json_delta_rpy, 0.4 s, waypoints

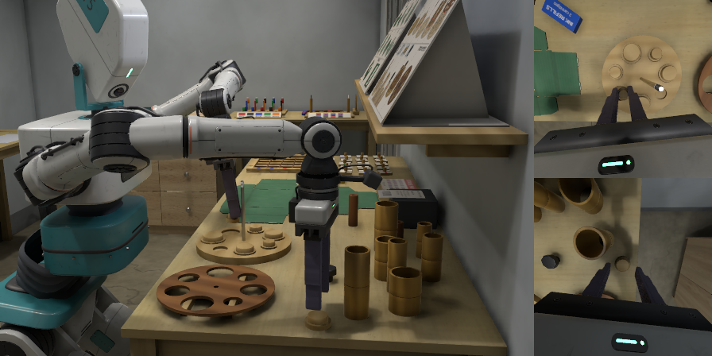R 568 -377 58, 0 0 -100, -18 -98 0, 58. L 367 35 74, 15 2 -99, 11 -99 -1, 22. Base. Camera 579 -1248 458, -10 97 -23, 99 10 -2

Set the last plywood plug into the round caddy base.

{"right": {"position": {"x": 0.0, "y": 0.3, "z": 0.2}}, "left": {"position": {"x": -10.9, "y": -89.7, "z": -9.5}, "rotation": {"roll": -0.6, "pitch": 0.4, "yaw": -13.6}, "grip": 0.08}}
